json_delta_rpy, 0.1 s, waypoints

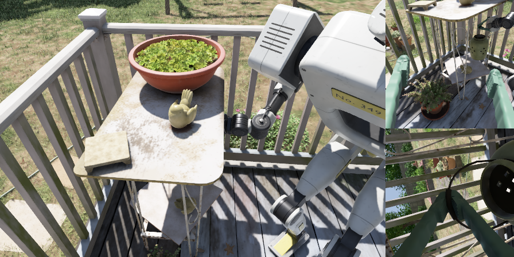R 261 -616 608, 48 -80 -37, -26 28 -93, 0. L 516 121 817, -2 -97 -24, -97 8 -24, 124. Camera 819 101 1386, -48 -59 -64, -77 64 -2

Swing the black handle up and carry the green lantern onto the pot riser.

{"right": {"position": {"x": -18.4, "y": 35.8, "z": 11.3}, "rotation": {"roll": 0.7, "pitch": 0.0, "yaw": 6.5}}, "left": {"position": {"x": 0.1, "y": 0.7, "z": -0.2}}}
